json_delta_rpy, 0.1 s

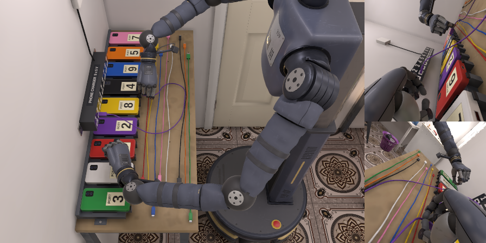R 516 -85 48, 8 21 -98, -9 98 20, 0, tips 17 38 107, 19 51 109, 7 44 68, -10 42 60, -21 40 54. L 632 195 80, 64 -42 -64, 2 85 -53, 1, tips 17 -35 106, 18 -58 108, 6 -43 74, -10 -40 66, -21 -39 59. Base. Camera 368 805 1144, 2 -58 -82, -100 -3 0

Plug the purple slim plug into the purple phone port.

{"right": {"position": {"x": 4.2, "y": -15.6, "z": 1.2}, "rotation": {"roll": -2.3, "pitch": -0.6, "yaw": 0.9}}, "left": {"grip": 0.00}}
